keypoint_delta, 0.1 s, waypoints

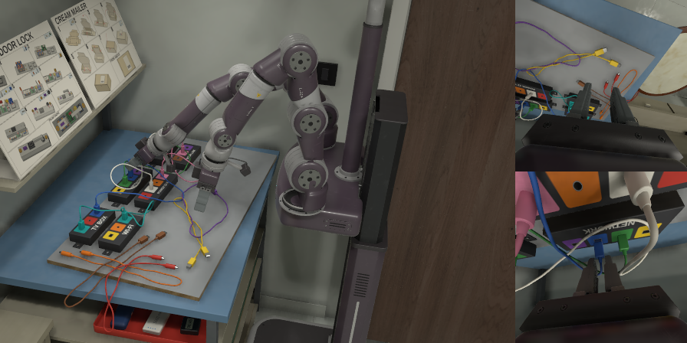R -372 977 1660, -69 69 22, -29 1 -96, 17. L -104 871 1293, -24 97 2, -9 0 -100, 36. Base. Camera 1074, 3 51 86, 100 -6 0

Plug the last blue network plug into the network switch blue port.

R500501500495499484505498515 L499500500 B500500500
